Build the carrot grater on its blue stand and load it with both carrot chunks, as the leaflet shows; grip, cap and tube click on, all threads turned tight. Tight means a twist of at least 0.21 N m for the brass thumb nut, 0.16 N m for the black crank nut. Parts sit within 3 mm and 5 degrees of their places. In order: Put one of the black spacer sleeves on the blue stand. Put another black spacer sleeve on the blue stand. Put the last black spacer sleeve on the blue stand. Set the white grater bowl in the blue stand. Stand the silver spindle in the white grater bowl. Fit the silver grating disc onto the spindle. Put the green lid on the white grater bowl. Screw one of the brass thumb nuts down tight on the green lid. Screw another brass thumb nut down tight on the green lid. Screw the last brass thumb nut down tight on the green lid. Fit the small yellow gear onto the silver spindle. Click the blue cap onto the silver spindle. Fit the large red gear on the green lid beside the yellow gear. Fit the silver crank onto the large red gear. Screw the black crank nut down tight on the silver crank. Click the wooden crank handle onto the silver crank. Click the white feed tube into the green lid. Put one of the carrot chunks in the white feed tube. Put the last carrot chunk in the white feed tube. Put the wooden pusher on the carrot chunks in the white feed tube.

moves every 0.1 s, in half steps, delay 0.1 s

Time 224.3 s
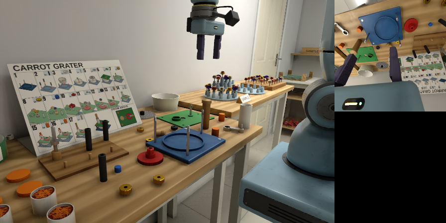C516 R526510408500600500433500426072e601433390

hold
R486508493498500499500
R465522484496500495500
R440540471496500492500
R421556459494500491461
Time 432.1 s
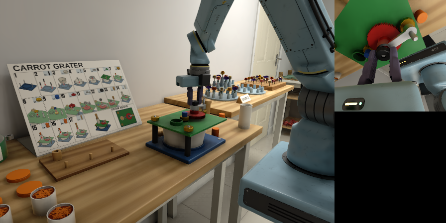C516 R530550440500600500597500523025e541458368

R501498488499566502500
R499498490499554502500
R499496490500554500500e450572456
R498496489499552502500e427610451
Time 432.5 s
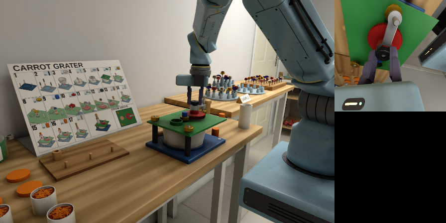C516 R531550439500600500596500472025e533470360

R498496489501548503500e428624461
R497496491502532501500e455586477
Re483538489
hold
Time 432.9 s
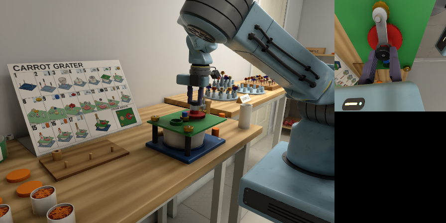C516 R530550438500600500583500444025e522488355

hold
R500496493499498502512e499504497
R502496494499494502500e496510495
R506498499500470500500e496510499
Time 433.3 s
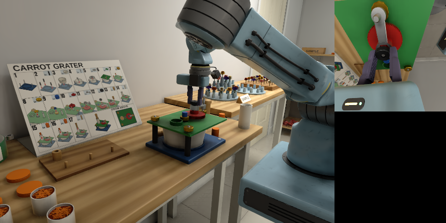C516 R530550437500600500583500445032e522489355

R508502506500440500500
R507502512501414498500
R504500515501396498500
R499500519500388500500
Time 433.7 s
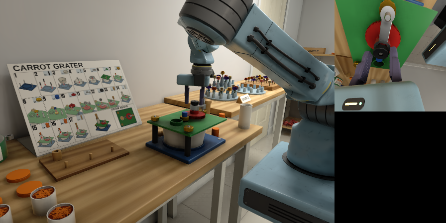C516 R531550439500600500600500491037e525481358

R496500517500386500500
R494500516501384498500
R491500513501386498500
R488498511500390500500
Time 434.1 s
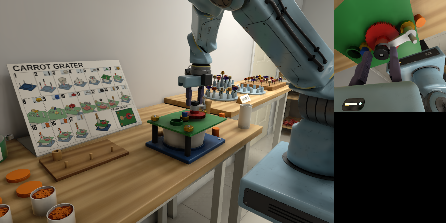C516 R530550442500600500571500570037e535465366

R486498507500390500500
R484500502500386500500
R484500499500388500500
R485500497501386498500
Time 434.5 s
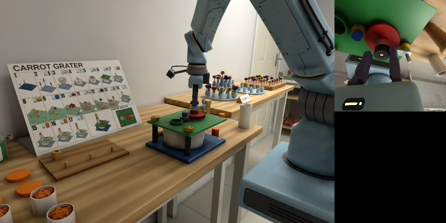C516 R527550443500600500494500600037e546453376

R486500495501388498500
R487500491500390500500
R489500488500388500500
R493500486500390500500e531478528
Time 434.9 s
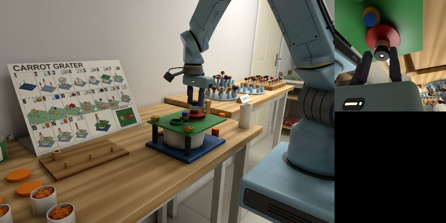C516 R524550442499600500421499561037e555446385

R496500485501388498500
R498500484501388498500
R503500485500388500500
R506500484500390500500
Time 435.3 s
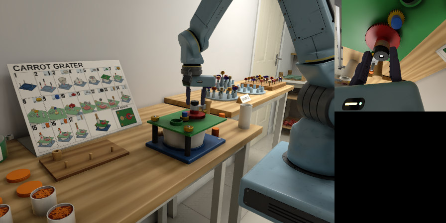C516 R523550438499600500402500481037e562442391

R510500485501392498500
R510500492501412498500
R508500498500438500482
R506500502500468500500
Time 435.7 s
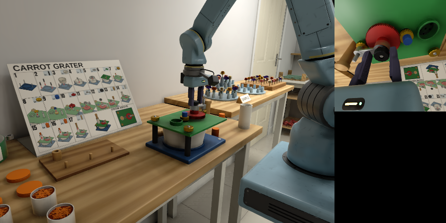C516 R525550436500600500439500421037e567440396

R503500502500496500500
R499500502500528500500
R495500504500558500500e482506483
R494500506498586499491
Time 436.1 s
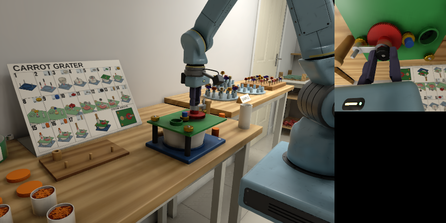C516 R525550437499600501435500424025e566440395

R494500508500604500500
R496500509500610500500
R499500512499612502500e467518470
R502500511499612502500
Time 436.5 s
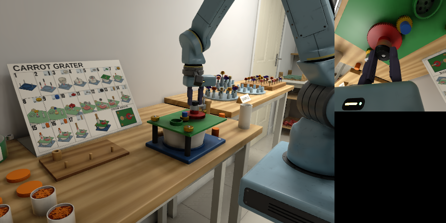C516 R524550439500600500400500492025e559443389

R504500512500612500500
R508500510499612502500
R509500508499610502500
R512500508499612502500
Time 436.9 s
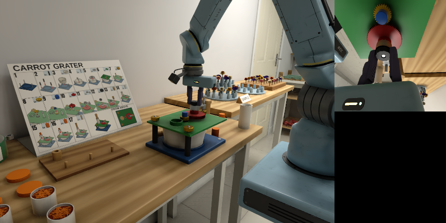C516 R525550441500600500428500569025e552448382

R514498505501612503500e457536457
R515498503500614500500
R516498498500612500500
R514500493499618502490
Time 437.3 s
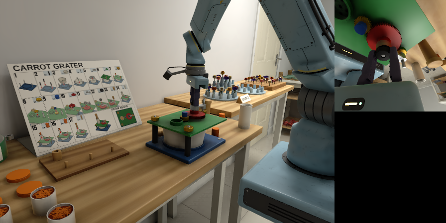C516 R527550443500600500501500600027e542457372

R511500491499616502490
R509500490499614502500
R509502490499610502500
R506502487500590500500
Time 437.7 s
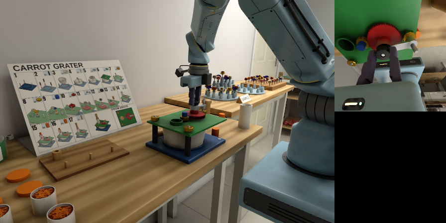C516 R530550442499600501575500566027e532469363

R502502489498566499500
R499502494497534501500
hold
R500502500500502500500
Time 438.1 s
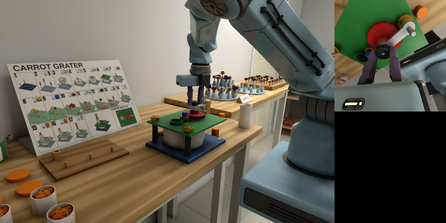C516 R531550440500600500595500531025e529475360

hold
R498502499500504500500
R499502497500520500500
R501502496500534500500
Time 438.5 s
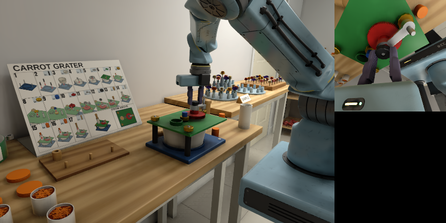C516 R531550440500600501596500529025e528476360

R501502496497528501500
hold
R498502499500506500500
hold
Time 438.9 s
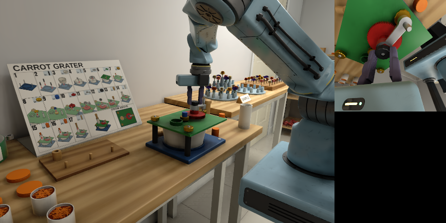C516 R531550440500600500599500516026e527478359

hold
R498502499500504500513
hold
R500502500
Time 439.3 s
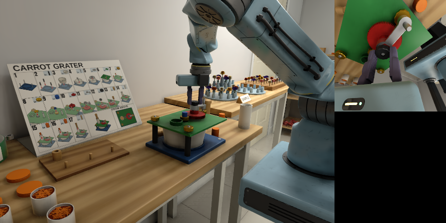C516 R531550440500600501599500515030e527479359

hold
hold
hold
R501480498
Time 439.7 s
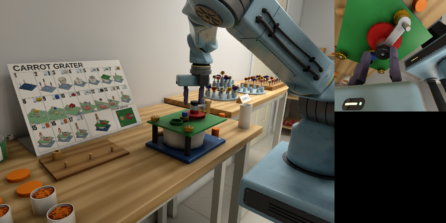C516 R531550440500600501599500514039e526479359

R502462501497498501500
R487458508491490499500
R470468519485480497509
R459482525482474495500
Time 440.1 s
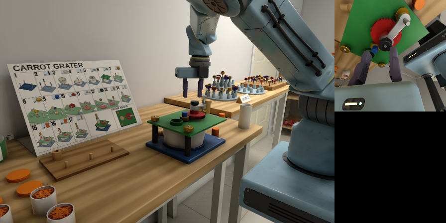C516 R528542441501600495598500522039e530472363

R455496527478472493500
R442522533473464489500
R433544539471456485500
R430564542472456484500
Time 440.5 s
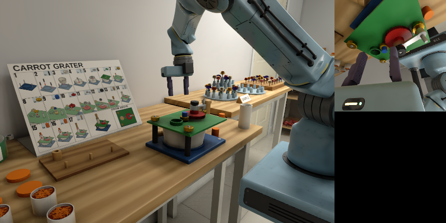C516 R516546449513597478588499547048e526472383

R432578541473458482500
R439588536478462483500
R454586529483470486500
R468574519488478489500
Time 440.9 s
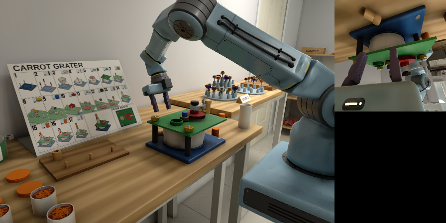C516 R503564457532589467571500570048e516488402

R481554514493486493500
R491528506
R496510502
hold
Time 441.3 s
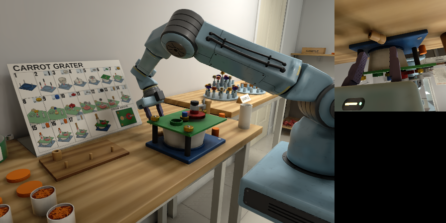C516 R500571459537587467567500574048e513495406

hold
R509518494
R519536486498498499500
R521542483
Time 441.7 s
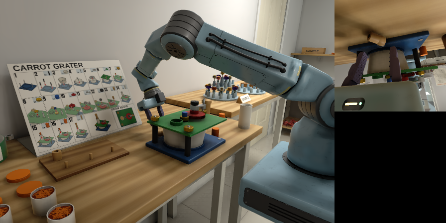C516 R502575457538586466567500575048e513496405

R518542483
R516534484
R509524487500500500464
R501512491
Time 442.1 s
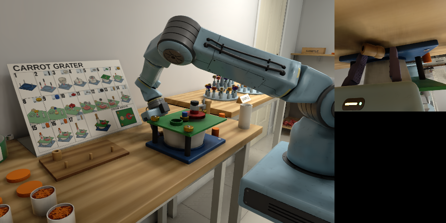C516 R506582454538586466566500575047e511499402

R496504492
R493500493
R493500493
hold
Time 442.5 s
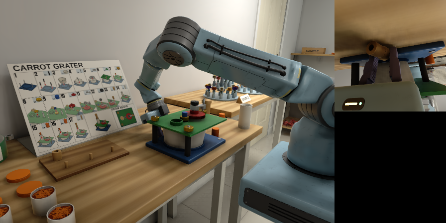C516 R504583452538586466566500575023e511500400

hold
hold
R497480505500486500500
R492462512500468500500
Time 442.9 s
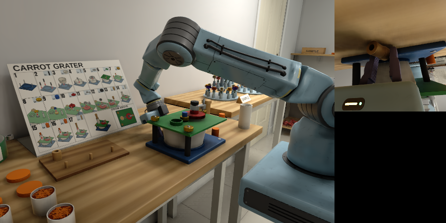C516 R504582452539586468563500577022e511499400

R484458520500448500500
R477468528500430500500
R468476536500412500500
R465486541500402500500
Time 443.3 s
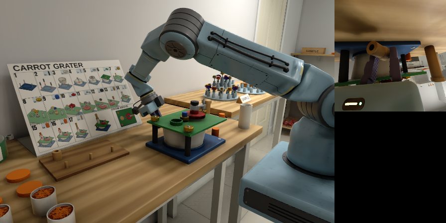C516 R499574458549587490517501598022e513494399

R462502542500400500500
R463516540500402500500
R468530534502418501500
R474538524502440501500
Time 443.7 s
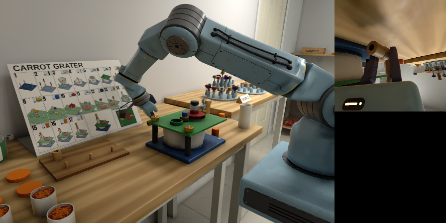C516 R492577467543587524450501586022e513494395

R485536512500468500500
R496526502500490500512
R502516501
hold
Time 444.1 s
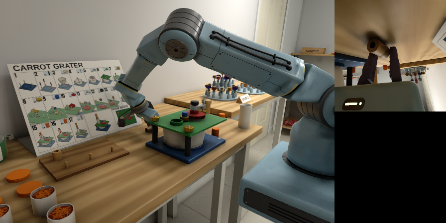C516 R490583468539587531437501578035e512496395

hold
hold
hold
hold
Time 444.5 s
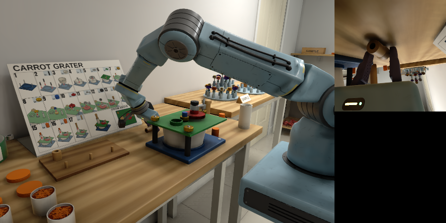C516 R490583468539587530437501578035e512496395

hold
R487478494
R478458490500498500500
R481450489498486503500
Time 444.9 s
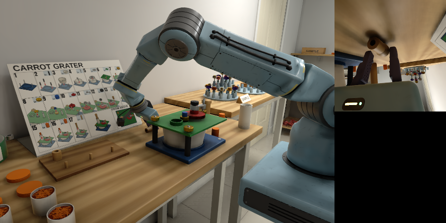C516 R487578467539587531437501578035e512494394

R488456492493472507500
R495462497489458509500
R502474501486448510500
R506482502482430509500
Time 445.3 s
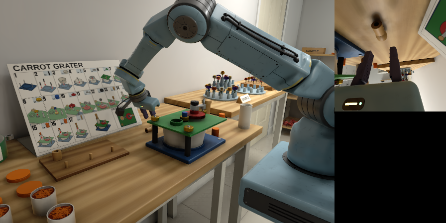C516 R486570466523591533417501556035e519481395

R510484499477414509504
R511488498477404506500
R511492498479400503500
R511496498482398498500
